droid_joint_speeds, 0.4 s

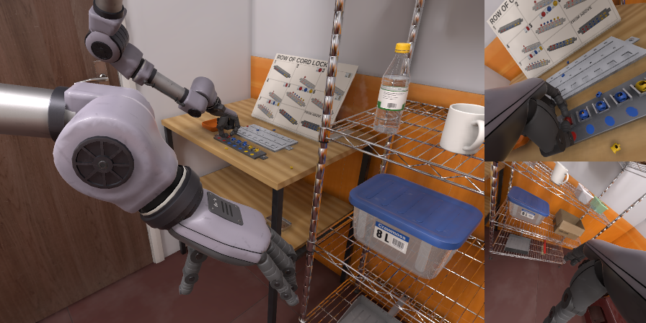R joints -58 0 137 0 -42 0, 167 -271 969, 0 0 -100, 100 0 0, 96, tips 15 -12 123, 26 105 124, 5 106 125, -16 106 122, -40 102 103. L joints -28 31 78 -10 -26 67, 267 549 817, 0 0 -100, -78 -62 0, 0, tips 16 -34 108, 22 -55 110, 5 -44 69, -11 -41 62, -27 -38 56. Torso joints 638. Base. Camera 131 -546 1273, 15 88 -45, 98 -17 -1

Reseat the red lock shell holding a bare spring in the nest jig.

[0.00, 0.00, 0.00, 0.00, 0.00, 0.00, 0.00, 0.000, 0.000, 0.000, 0.000, 0.000, 0.000, 0.000, 0.000, 0.000, 0.000, 0.000, 0.000, 0.000, 0.000, 0.000, -0.02, 0.02, 0.04, 0.01, -0.02, 0.01, 1.00, 0.000, 0.000, 0.000, 0.000, 0.000, 0.000, 0.000, 0.000, -0.005, 0.000, -0.004, -0.007, 0.000, -0.004, -0.006, 0.000, 0.000, 0.000, 0.000]
